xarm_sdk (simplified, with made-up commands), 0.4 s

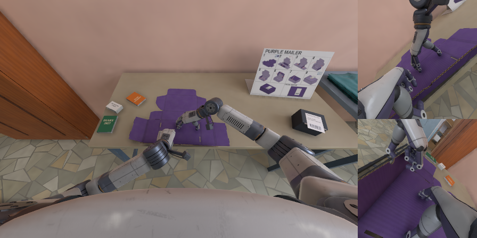R 492 -52 796, 1 2 -100, 9 100 2, 96, tips 16 -8 123, 21 106 124, 4 106 126, -13 107 122, -28 104 102. L 388 39 827, 16 -3 -99, -97 17 -16, 24, tips 16 -16 107, 17 -66 108, 6 -44 74, -10 -40 66, -21 -39 60. Base. Head 0 54. Camera 120 0 1402, 58 0 -81, 0 -100 0
right.set_servo_cartesian([491.6, -52.3, 795.7, 178.6, 0.7, 174.6])
right.set_gripper_position(850)
right.move_thumb(15.9, -8.3, 122.7)
right.move_index(21.1, 105.7, 124.2)
right.move_middle(4.2, 105.7, 125.6)
right.move_ring(-12.5, 106.7, 121.6)
right.move_little(-28.1, 104.4, 102.2)
left.set_servo_cartesian([387.7, 38.6, 827.0, -170.6, 0.1, -99.7])
left.set_gripper_position(215)
left.move_thumb(15.7, -15.5, 107.0)
left.move_index(17.3, -65.8, 107.8)
left.move_middle(5.9, -43.7, 74.2)
left.move_ring(-9.8, -40.0, 66.3)
left.move_little(-21.3, -39.4, 59.8)
base.move(0.0, 0.0, 0.0)
head.move(0.0, 54.3)

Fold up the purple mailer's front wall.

right.set_servo_cartesian([489.0, -53.5, 783.7, 180.0, -0.1, 175.0])
right.set_gripper_position(847)
right.move_thumb(16.3, -8.1, 122.9)
right.move_middle(5.2, 108.5, 126.4)
left.set_servo_cartesian([380.5, 32.2, 824.4, -171.8, 0.0, -98.9])
left.set_gripper_position(183)
left.move_thumb(15.6, -16.1, 106.1)
left.move_index(18.7, -58.1, 108.0)
left.move_middle(5.9, -43.3, 74.3)
left.move_ring(-9.9, -40.3, 66.3)
left.move_little(-20.8, -39.4, 59.8)
head.move(-0.2, 54.3)
